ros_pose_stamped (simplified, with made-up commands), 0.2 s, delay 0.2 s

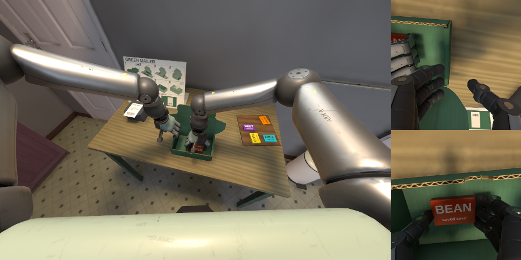R 482 -22 821, 0 3 -100, 23 97 3, 64, tips 0 -44 145, 23 37 147, 0 37 147, -23 37 146. L 528 118 914, 25 -6 -97, 23 97 0, 36, tips 0 28 145, 23 -26 147, 0 -26 147, -23 -26 146. Base. Camera 129 -2 1461, 59 -2 -80, -3 -100 0
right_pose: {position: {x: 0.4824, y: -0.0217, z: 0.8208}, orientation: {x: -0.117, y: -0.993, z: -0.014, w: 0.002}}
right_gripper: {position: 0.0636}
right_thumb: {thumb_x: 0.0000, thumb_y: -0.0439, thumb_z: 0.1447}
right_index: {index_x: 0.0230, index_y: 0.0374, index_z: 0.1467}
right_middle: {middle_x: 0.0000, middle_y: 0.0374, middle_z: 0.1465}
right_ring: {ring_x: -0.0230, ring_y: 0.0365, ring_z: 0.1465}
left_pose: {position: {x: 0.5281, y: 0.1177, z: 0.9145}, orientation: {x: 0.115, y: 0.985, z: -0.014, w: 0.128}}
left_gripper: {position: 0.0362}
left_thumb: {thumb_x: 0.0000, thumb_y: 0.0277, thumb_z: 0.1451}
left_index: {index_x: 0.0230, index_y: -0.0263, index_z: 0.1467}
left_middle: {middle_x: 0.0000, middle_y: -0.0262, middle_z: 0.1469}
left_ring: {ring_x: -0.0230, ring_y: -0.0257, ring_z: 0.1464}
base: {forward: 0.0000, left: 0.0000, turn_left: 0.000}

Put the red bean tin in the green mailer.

right_pose: {position: {x: 0.4819, y: -0.0217, z: 0.8351}, orientation: {x: -0.116, y: -0.993, z: -0.019, w: 0.003}}
right_gripper: {position: 0.0670}
right_thumb: {thumb_x: 0.0000, thumb_y: -0.0460, thumb_z: 0.1447}
right_index: {index_x: 0.0230, index_y: 0.0392, index_z: 0.1467}
right_middle: {middle_x: 0.0000, middle_y: 0.0393, middle_z: 0.1466}
right_ring: {ring_x: -0.0230, ring_y: 0.0384, ring_z: 0.1465}
left_pose: {position: {x: 0.5286, y: 0.1179, z: 0.9143}, orientation: {x: 0.115, y: 0.985, z: -0.014, w: 0.128}}
left_gripper: {position: 0.0358}
left_thumb: {thumb_x: 0.0000, thumb_y: 0.0274, thumb_z: 0.1454}
left_index: {index_x: 0.0230, index_y: -0.0262, index_z: 0.1472}
left_middle: {middle_x: 0.0000, middle_y: -0.0259, middle_z: 0.1471}
left_ring: {ring_x: -0.0230, ring_y: -0.0261, ring_z: 0.1465}
base: {forward: 0.0000, left: 0.0001, turn_left: 0.000}
